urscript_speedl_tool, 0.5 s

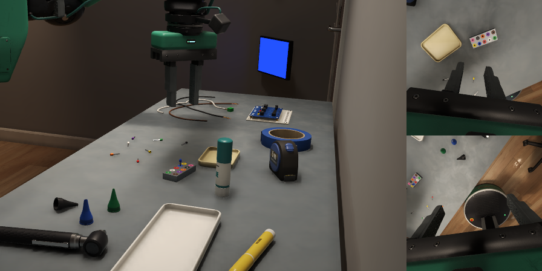R -265 29 700, 0 100 0, -86 0 -51, 110. L -30 185 859, 0 100 1, -86 1 -51, 36. Camera 1121, 1 28 96, 100 -4 0

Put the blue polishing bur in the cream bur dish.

speedl(in_tool([0.000, -0.001, 0.000, 0.00, 0.00, 0.00]), a=5) # right
rq_move(0) # right
speedl(in_tool([0.036, 0.022, 0.126, 0.00, 0.00, 0.00]), a=5) # left
rq_move(172) # left
